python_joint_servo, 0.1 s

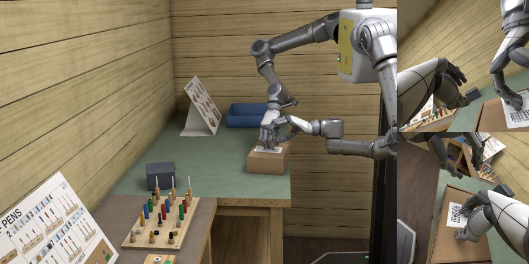R joints 65 41 -114 122 7 -42 83, 408 -8 88, -11 1 -99, 58 81 -6, 43, tips 14 21 134, 25 81 135, 7 79 133, -11 80 131. L joints -9 34 -58 114 -88 -57 108, 420 114 165, 80 -10 -59, -60 -5 -80, 38, tips 14 -24 134, 25 -78 135, 6 -78 135, -11 -78 131. Torso joints 914. Base. Camera 648 1961 720, 4 -96 -27, -100 -3 -5
right.servo_j([1.137, 0.724, -1.990, 2.133, 0.119, -0.734, 1.441])
right.gripper.move(0.043)
right.move_thumb(0.014, 0.021, 0.134)
right.move_index(0.025, 0.081, 0.135)
right.move_middle(0.007, 0.079, 0.133)
right.move_ring(-0.011, 0.080, 0.131)
left.servo_j([-0.158, 0.594, -1.010, 1.986, -1.532, -0.991, 1.889])
left.gripper.move(0.038)
left.move_thumb(0.014, -0.024, 0.134)
left.move_index(0.025, -0.078, 0.135)
left.move_middle(0.006, -0.078, 0.135)
left.move_ring(-0.011, -0.078, 0.131)
torso.move(0.914)
base.move(0.000, 0.000, 0.000)

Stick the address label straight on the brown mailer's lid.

right.servo_j([1.140, 0.722, -1.995, 2.114, 0.139, -0.714, 1.435])
right.gripper.move(0.044)
right.move_index(0.024, 0.081, 0.136)
right.move_middle(0.007, 0.082, 0.136)
right.move_ring(-0.011, 0.082, 0.131)
left.servo_j([-0.157, 0.593, -1.009, 1.987, -1.528, -0.990, 1.886])
left.move_index(0.025, -0.077, 0.135)
left.move_middle(0.006, -0.077, 0.135)
